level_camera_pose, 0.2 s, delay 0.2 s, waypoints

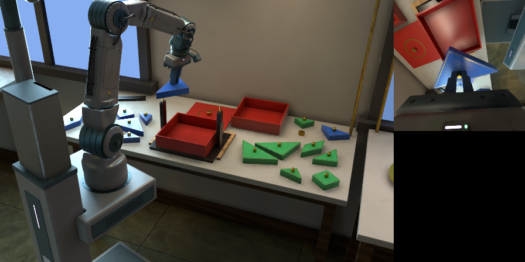R -87 670 1547, -18 97 14, -60 0 -80, 13. Base. Camera 939, 0 50 87, 100 0 0
R478667637482597514440500420013 B500500500

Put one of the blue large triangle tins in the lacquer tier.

R479682636482598513440500420000
